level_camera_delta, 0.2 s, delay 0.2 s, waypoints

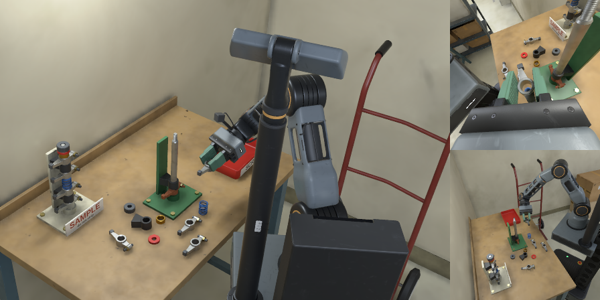R 36 1022 1335, -68 42 -60, -66 1 75, 29. Base. Camera 1202, 5 59 81, 100 -8 0

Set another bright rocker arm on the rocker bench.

R541589489500500499472 B500500500
